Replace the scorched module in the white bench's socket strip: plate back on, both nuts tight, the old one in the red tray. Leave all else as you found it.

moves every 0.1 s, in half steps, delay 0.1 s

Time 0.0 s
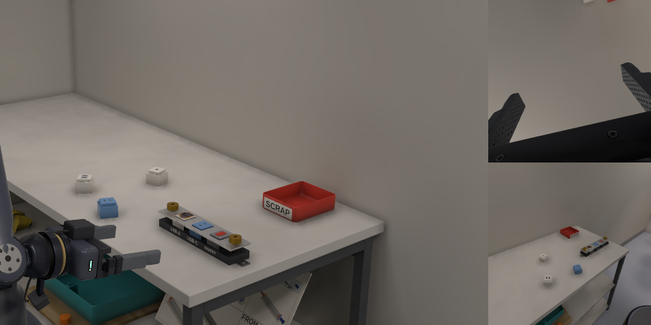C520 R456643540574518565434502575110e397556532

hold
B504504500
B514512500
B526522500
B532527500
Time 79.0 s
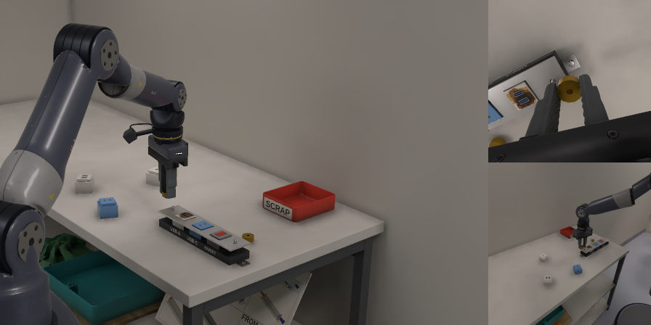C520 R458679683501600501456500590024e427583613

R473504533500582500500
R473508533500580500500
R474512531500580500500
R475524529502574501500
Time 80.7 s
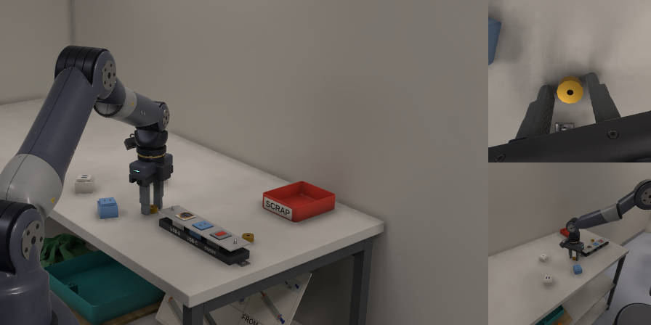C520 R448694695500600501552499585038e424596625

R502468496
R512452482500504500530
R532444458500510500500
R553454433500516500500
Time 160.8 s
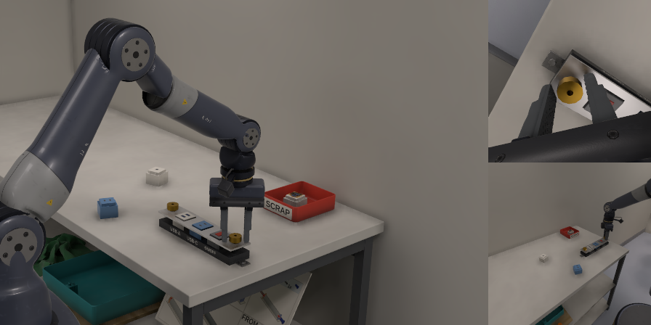C520 R497684635501600500400501499034e445577591

R501498498502392501500
R499500497502390501500
R499500497500392500500
R498498499500390500500
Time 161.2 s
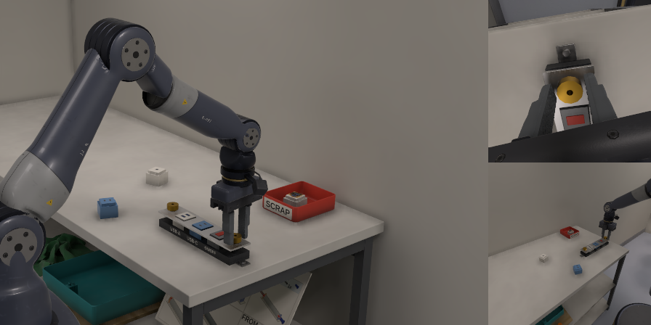C520 R497684635501600500433501425034e445577591

R498498499500388500500
R499498497500388500500
R501498498500390500500
R501498498500392500500
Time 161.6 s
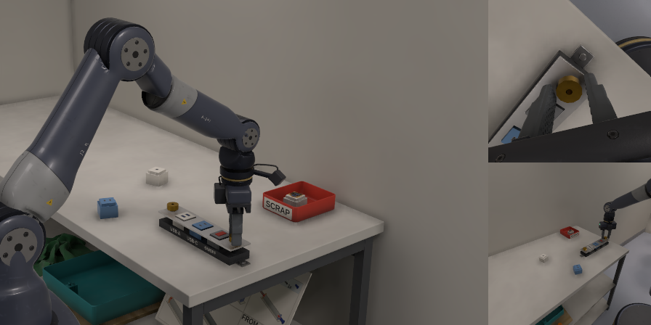C520 R497684635501600500521500402034e445577591

R498500499500390500500
R498500499500392500500
R498498499500390500500
R499498497500390500500
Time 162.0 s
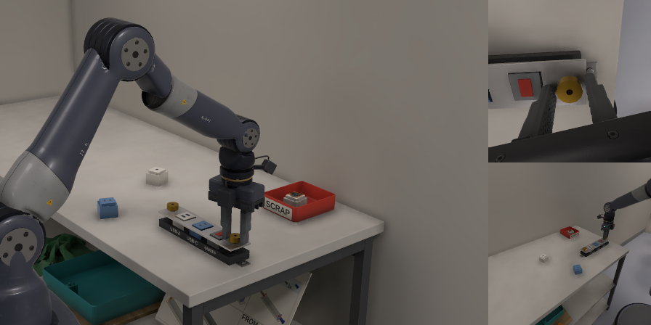C520 R497684635501600500581499441034e445577591

R499498497500388500500
R501498498500388500500
R500498500500390500500
R498500499500392500500
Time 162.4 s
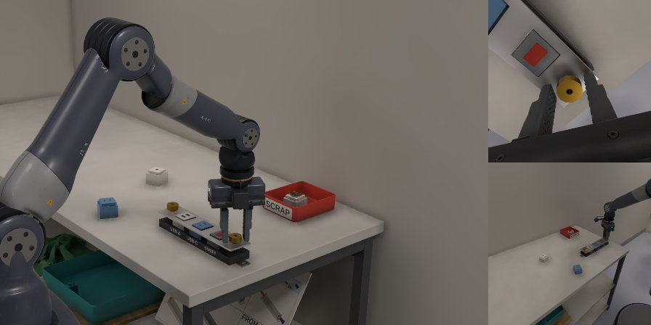C520 R497684635501600501595499531034e445577591

R498500499500392500500
R499498497500390500500
R499498497500390500500
R499498497500390500500
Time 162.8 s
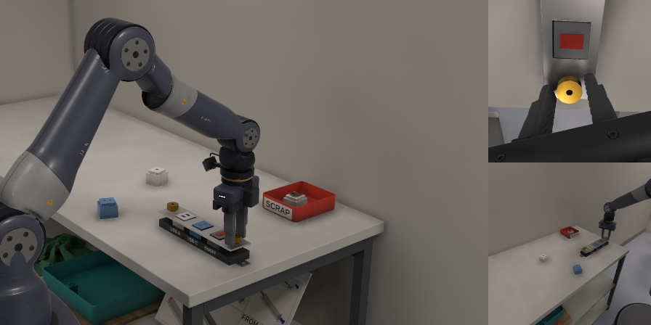C520 R497684635501600501542499591034e445577591

R498498499500392500500
R498498499502408501466
R499498497502482501500
R501498498500564500500
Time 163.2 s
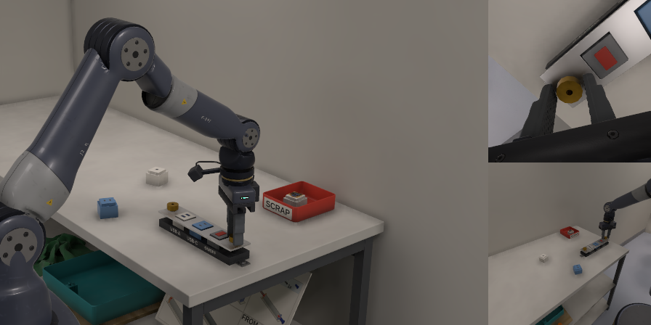C520 R497684635501600501465500594028e445577591

R501498498500602500500
R501498498500612500500
R501498498498612499500
R499498497500608500500
